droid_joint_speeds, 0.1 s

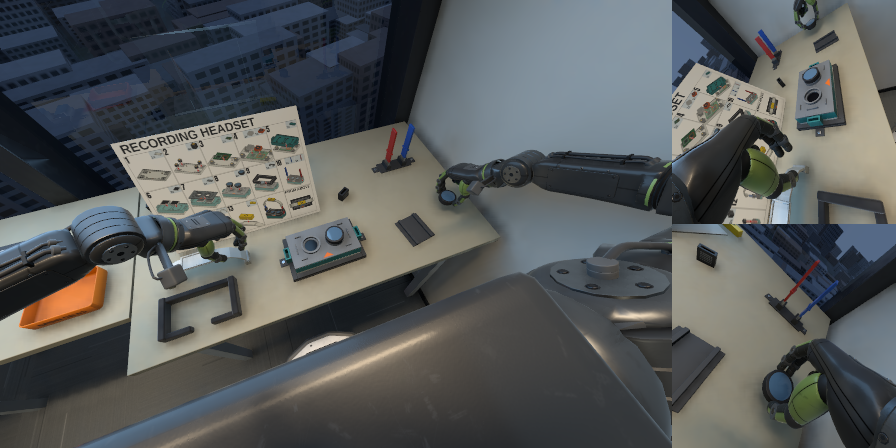R joints 42 90 -77 96 85 -19 0, 402 -498 52, 0 -1 -100, 99 14 0, 44, tips 15 17 124, 24 75 126, 6 75 125, -9 40 60, -21 40 54. L joints 71 57 -88 124 67 -47 10, 388 116 134, 0 0 -100, -50 86 0, 26, tips 15 -26 124, 24 -68 125, 6 -67 125, -10 -40 66, -21 -39 60. Torso joints 448. Base. Head -20 58. Camera 86 -25 622, 50 -18 -85, -34 -94 0

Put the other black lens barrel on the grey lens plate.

[0.22, -0.34, 0.31, 0.07, 0.67, -0.68, -1.38, 0.70, 0.000, 0.000, 0.000, 0.000, 0.000, 0.000, 0.000, 0.000, 0.000, 0.001, 0.009, -0.018, -0.007, -0.001, -0.021, 0.00, -0.01, 0.00, 0.00, -0.01, -0.01, 0.01, 0.72, 0.000, 0.000, 0.000, 0.000, 0.000, 0.000, 0.000, 0.000, 0.000, 0.000, 0.000, 0.000, 0.000, 0.000, 0.000, 0.000, 0.000, 0.000, 0.00, 0.00, 0.00]
